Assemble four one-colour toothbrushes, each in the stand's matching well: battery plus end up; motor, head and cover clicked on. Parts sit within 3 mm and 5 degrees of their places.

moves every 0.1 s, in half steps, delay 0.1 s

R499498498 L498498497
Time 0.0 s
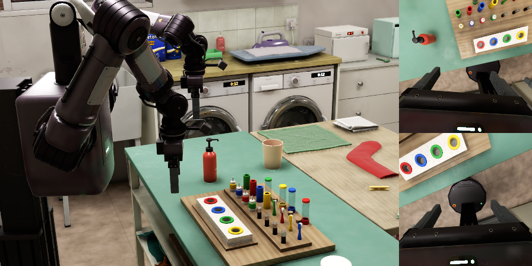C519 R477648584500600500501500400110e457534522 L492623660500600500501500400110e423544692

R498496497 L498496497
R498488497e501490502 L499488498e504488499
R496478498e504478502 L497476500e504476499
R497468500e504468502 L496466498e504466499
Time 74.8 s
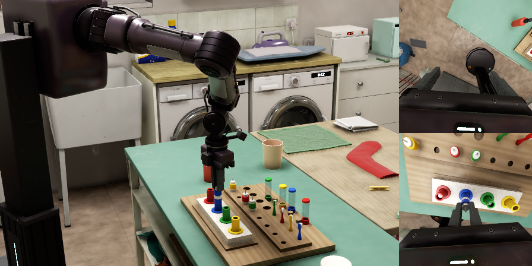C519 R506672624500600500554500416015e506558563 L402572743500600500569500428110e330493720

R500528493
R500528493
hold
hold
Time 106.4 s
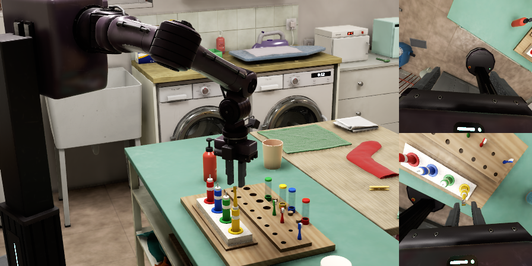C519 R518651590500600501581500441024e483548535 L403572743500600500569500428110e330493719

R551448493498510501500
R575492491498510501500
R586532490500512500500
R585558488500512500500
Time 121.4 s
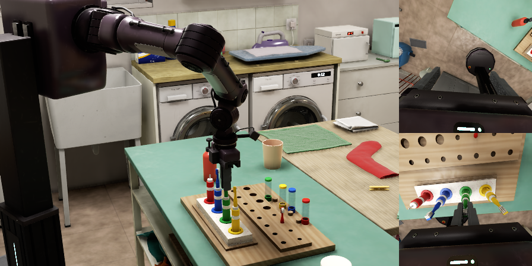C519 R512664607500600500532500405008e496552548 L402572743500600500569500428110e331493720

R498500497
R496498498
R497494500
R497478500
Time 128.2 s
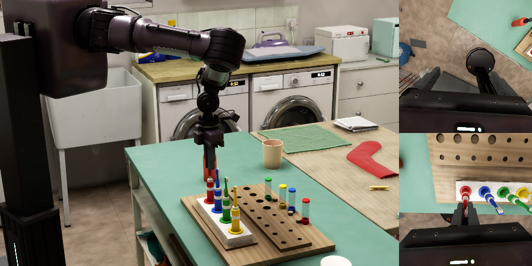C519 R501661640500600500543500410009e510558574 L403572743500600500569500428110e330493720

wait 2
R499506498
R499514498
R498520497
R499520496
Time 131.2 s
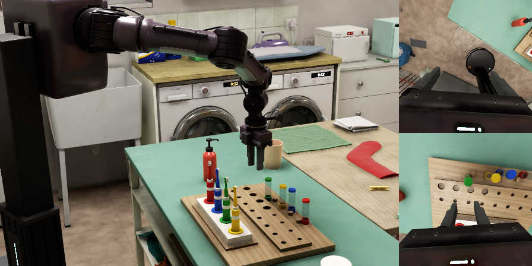C519 R540667651499600500551501414036e513560593 L403572743500600500569500428110e330493719

R531528510
R513514501
R500502497
R498498497
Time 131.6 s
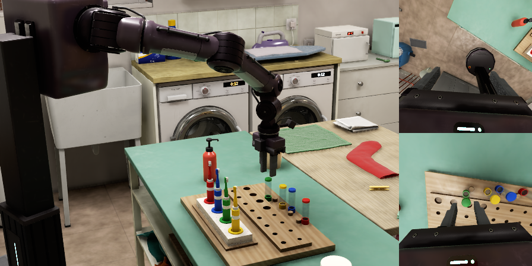C519 R548674654500600500554500416036e512564602 L403572743500600500569500428110e330493719

hold
hold
R497500500500498500500
R497506500
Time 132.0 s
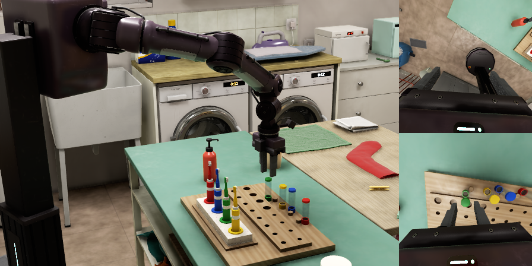C519 R548674654500600500554500416036e512564602 L402572743500600500569500428110e330493719

R499516498
R499532498
R497550500
R499546498
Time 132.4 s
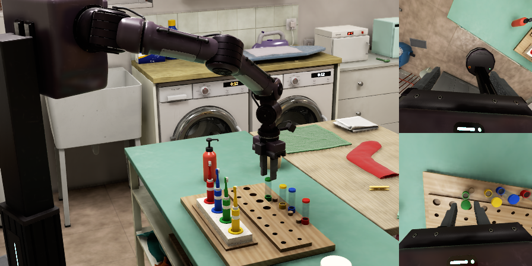C519 R548678654500600500554500416036e511567604 L403572743500600500569500428110e330493719

R498528497
R496512498
hold
hold
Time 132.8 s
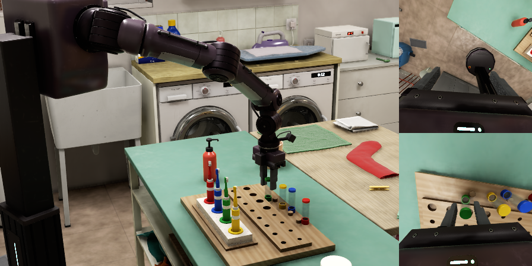C519 R548686654500600500554500416036e509571608 L403572743500600500569500428110e330493719

R499498498
R499498498500500500464
hold
hold
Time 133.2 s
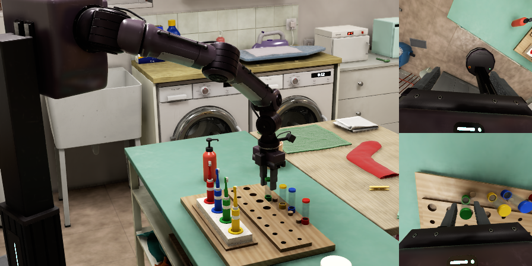C519 R548686654500600500554500416036e509572608 L403572743500600500569500428110e330493719

hold
hold
hold
R499486498
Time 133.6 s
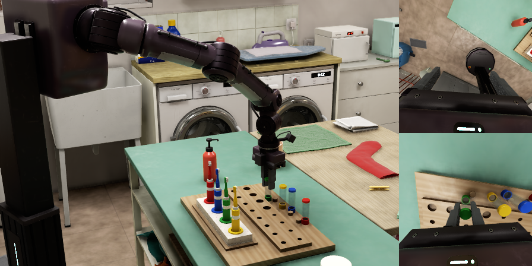C519 R548686654500600500554500416021e509572608 L403572743500600500569500428110e330493719

R499462498
R491440491
R480426480e517452451
R469422460
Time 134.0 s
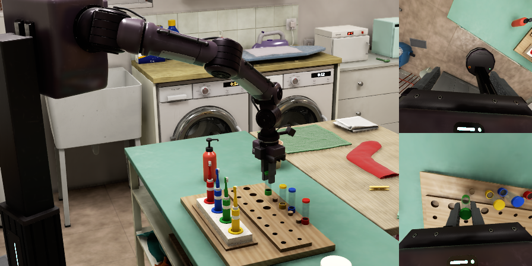C519 R548678653500600500554500416021e511567603 L403572743500600500569500428110e330493719

R455426444
R445434434
R443438430
R442440429
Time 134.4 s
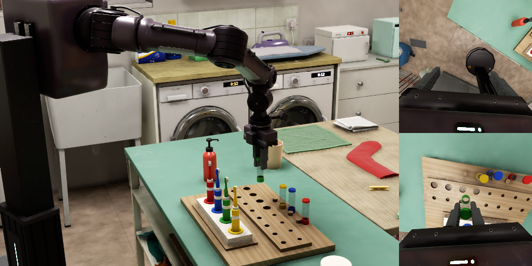C519 R539662642501600500554500416021e512557582 L403572743500600500569500428110e330493719

R442440429
R440442427
R440446427
R438450427
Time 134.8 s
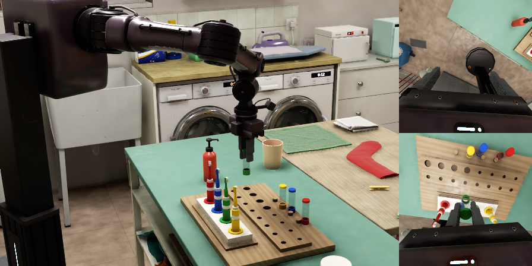C519 R527649626500600500554500416021e505551561 L403572743500600500569500428110e330493720

R436454425
R447472437
R464496457
R481508477
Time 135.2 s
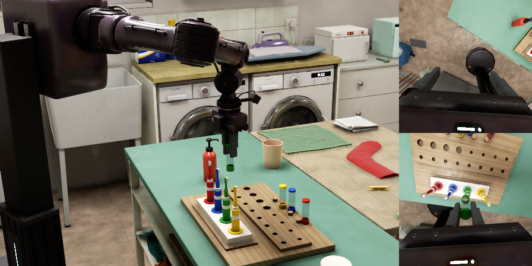C519 R514640610500600500554500416021e492548544 L403572743500600500569500428110e330493720

R493506493
hold
R497498500
hold
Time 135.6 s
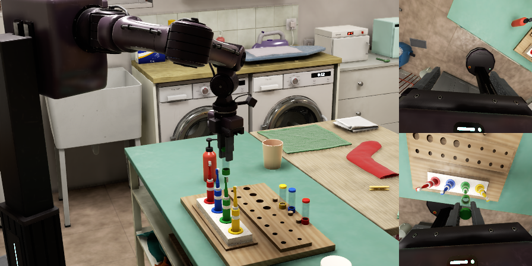C519 R512641607500600500554500416021e490548541 L403572743500600500569500428110e330493720

R496502498
R497510500
R498518501
R501522502
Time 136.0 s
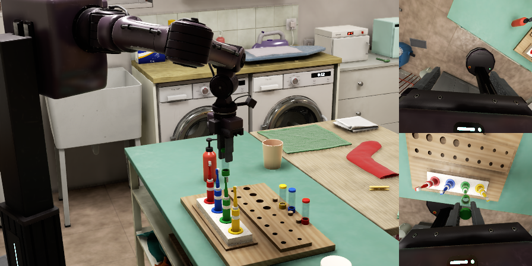C519 R512642607500600500554500416021e490548542 L403572743500600500569500428110e330493720

R500534500
R497550500
R497554500
R497546500
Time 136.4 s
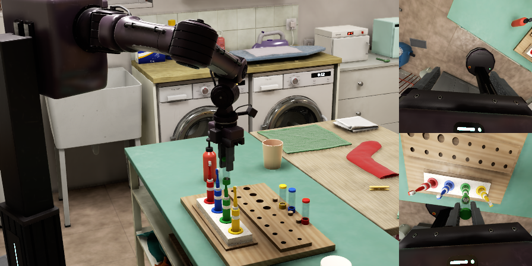C519 R512650607500600500554500416021e493549544 L403572743500600500569500428110e330493720

R497534500
R497524500
R498520497
R497522495
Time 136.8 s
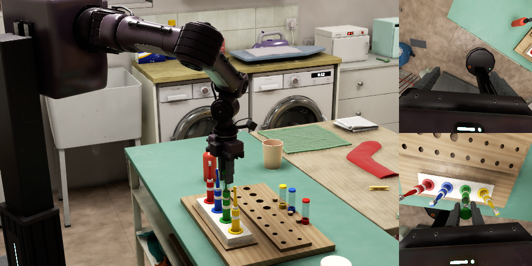C519 R512658607500600500554500416021e495550547 L403572743500600500569500428110e330493720

R499520496
R497522492
R499524491
hold
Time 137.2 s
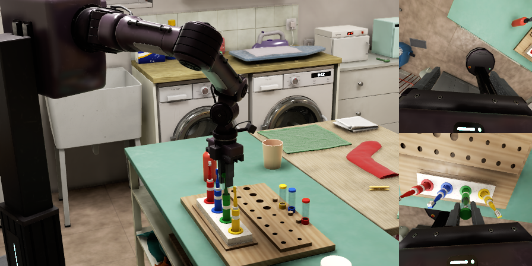C519 R512661607500600500555500416021e496550547 L402572743500600500569500428110e330493720

hold
hold
hold
R499510491
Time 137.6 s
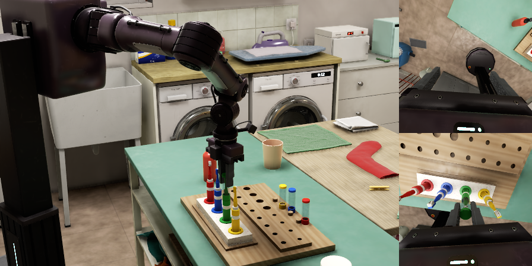C519 R512661607500600500555500416021e496551547 L402572743500600500569500428110e331493720

R499500491499500498514
R500498493
hold
hold
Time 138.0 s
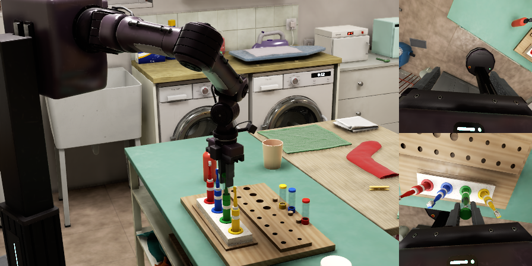C519 R512661607500600501555501416021e495550546 L403572743500600500569500428110e330493720

hold
hold
R497494500
R497476500
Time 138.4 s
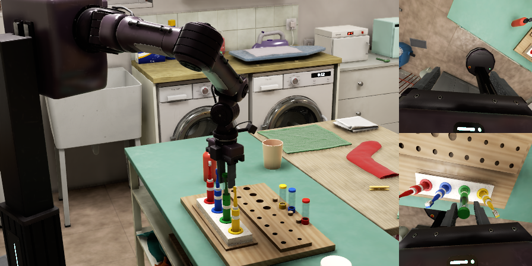C519 R512661606500600500554500416035e495550546 L403572743500600500569500428110e330493720

R503452500
R518428502
R537418503
R563442506
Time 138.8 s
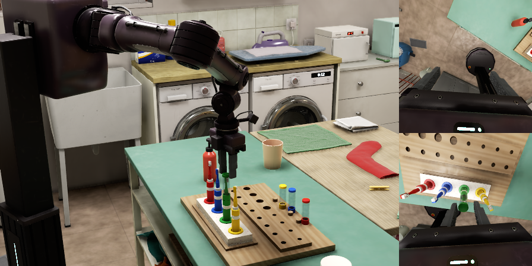C519 R514651606501600500555500416035e492549544 L403572743500600500569500428110e330493720

R589476508
R600510512
R600532512e546506558 Le501500502
R593546510
